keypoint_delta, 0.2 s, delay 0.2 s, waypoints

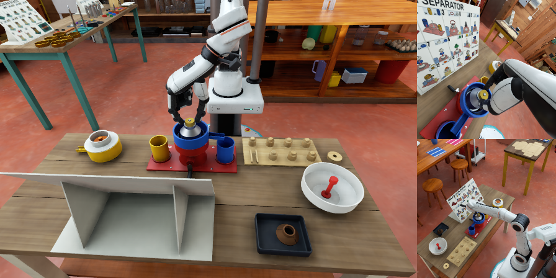R -72 405 580, 0 100 0, -99 0 -14, 19, tips 20 38 177, 22 93 178, 9 64 89, -15 61 79, -32 60 72. Camera 1328, -1 65 76, 100 2 0

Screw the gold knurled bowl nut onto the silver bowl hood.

R501500501507501514491500483t501492500i500509500m499499513r501494509l501496510
